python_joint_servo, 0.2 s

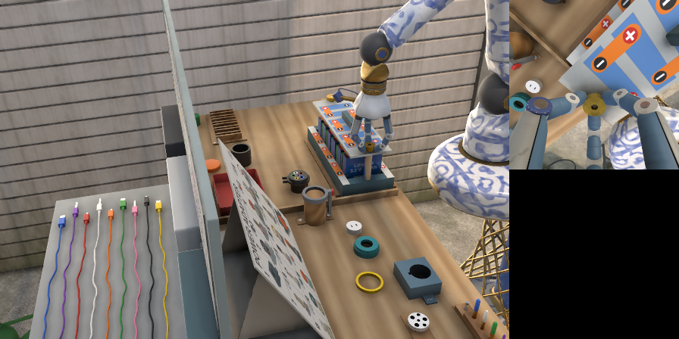R joints 3 6 4 123 0 51 164, 406 9 148, 0 0 -100, -95 -30 0, 23, tips 0 -19 146, 17 10 146, -17 10 146. Torso joints 531. Base. Camera 857 1107 838, -12 -83 -54, -98 17 -5
arm.servo_j([0.044, 0.103, 0.070, 2.142, -0.003, 0.899, 2.866])
arm.gripper.move(0.023)
arm.move_thumb(0.000, -0.019, 0.146)
arm.move_index(0.017, 0.010, 0.146)
arm.move_middle(-0.017, 0.010, 0.146)
torso.move(0.531)
base.move(0.000, 0.000, 0.000)

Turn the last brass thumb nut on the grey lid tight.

arm.servo_j([0.046, 0.101, 0.072, 2.143, -0.004, 0.901, 2.840])
arm.gripper.move(0.010)
arm.move_thumb(0.000, -0.020, 0.146)
arm.move_index(0.018, 0.010, 0.146)
arm.move_middle(-0.018, 0.010, 0.146)
